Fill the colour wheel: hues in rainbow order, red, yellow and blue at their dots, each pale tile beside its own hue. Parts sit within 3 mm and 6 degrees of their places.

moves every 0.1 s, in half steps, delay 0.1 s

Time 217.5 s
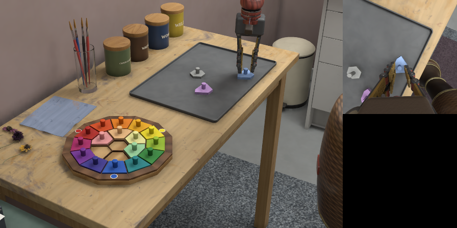C532 R562705654500600500599500486027e600555596

R502502498
hold
R500496498502500500473
hold
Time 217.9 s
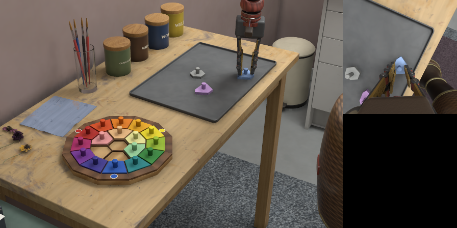C532 R562706654500600500599500486027e599556597

hold
hold
hold
hold
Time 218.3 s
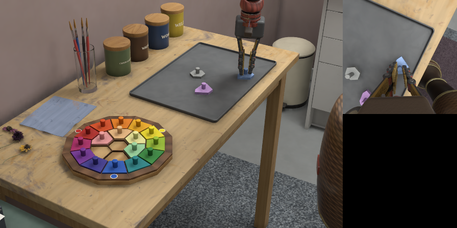C532 R562706654500600500599500486013e599556597

hold
hold
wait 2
R502490498
R502480498
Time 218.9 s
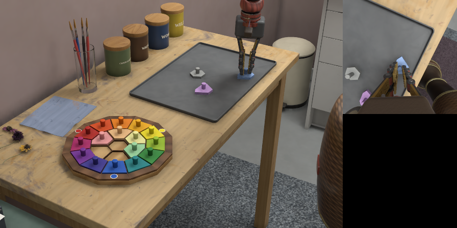C532 R562706654500600500599500486012e599556597

R500458494
R496440488500496500500
R485430476500488500500
R473432463498480500500
